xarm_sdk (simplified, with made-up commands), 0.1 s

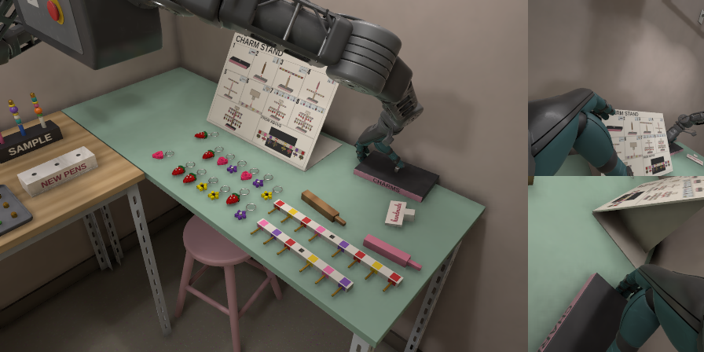R 538 -409 32, 31 -22 -92, 1 97 -23, 96, tips 13 -23 118, 21 99 125, 4 100 125, -12 100 122. L 242 252 311, 15 -84 -52, -92 7 -38, 96, tips 15 12 123, 21 -106 124, 4 -106 125, -13 -107 122. Base. Camera -386 -845 724, 57 55 -61, 69 -72 0
right.set_servo_cartesian([538.0, -409.5, 32.0, -165.8, 17.9, -176.2])
right.set_gripper_position(850)
right.move_thumb(12.7, -23.0, 118.5)
right.move_index(21.2, 99.4, 125.3)
right.move_middle(4.3, 99.7, 125.5)
right.move_ring(-12.1, 99.8, 121.8)
left.set_servo_cartesian([242.3, 252.2, 311.0, -143.9, -49.9, -123.6])
left.set_gripper_position(850)
left.move_thumb(15.1, 12.0, 123.1)
left.move_index(21.1, -105.7, 124.2)
left.move_middle(4.0, -106.2, 125.3)
left.move_ring(-12.5, -106.9, 121.5)
base.move(0.0, 0.0, 0.0)

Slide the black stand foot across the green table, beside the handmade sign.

right.set_servo_cartesian([541.1, -404.1, 33.5, -163.4, 17.2, -177.3])
right.set_gripper_position(827)
right.move_thumb(14.9, -7.9, 124.0)
right.move_index(21.4, 99.1, 125.5)
right.move_middle(4.3, 98.8, 125.5)
right.move_ring(-12.1, 99.8, 121.7)
left.set_servo_cartesian([242.1, 253.4, 311.1, -144.0, -49.9, -123.5])
